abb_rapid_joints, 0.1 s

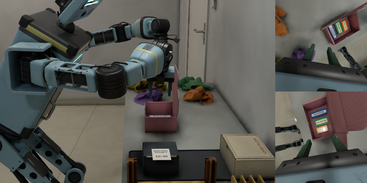R joints 120 30 -80 95 100 -81 -26, 532 -61 182, -2 36 -93, 100 1 -1, 68. L joints 125 50 -79 99 101 -90 13, 539 230 214, 7 -24 -97, -61 -77 15, 41. Torso joints 344. Base. Camera 553 -1576 662, -7 95 -30, 100 7 0
T_ROB_R: MoveAbsJ [120.1,30.3,-79.5,94.8,99.6,-81.3,-26.1], vmax, fine, tool0;
T_ROB_R: g_MoveTo 67.6;
T_ROB_L: MoveAbsJ [124.9,50.3,-79.4,99.4,100.5,-89.5,12.9], vmax, fine, tool0;
T_ROB_L: g_MoveTo 41.4;
Set_torso [344.1];
Set_base [0.0,0.0,0.0];

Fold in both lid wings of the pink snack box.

T_ROB_R: MoveAbsJ [122.4,31.0,-78.4,91.5,101.8,-84.9,-27.0], vmax, fine, tool0;
T_ROB_R: g_MoveTo 66.1;
T_ROB_L: MoveAbsJ [125.4,47.9,-79.9,96.9,101.0,-88.6,4.1], vmax, fine, tool0;
Set_torso [346.1];
